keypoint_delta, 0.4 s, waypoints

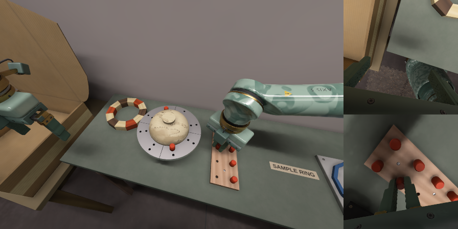R 158 400 205, -1 100 -1, 65 0 -76, 14. L -335 282 183, 0 100 0, 99 0 -15, 110. Base. Camera 431, 0 76 65, 100 0 0

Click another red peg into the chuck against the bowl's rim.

R489459498509499490491499512 L500500500500500500500500500 B500500500
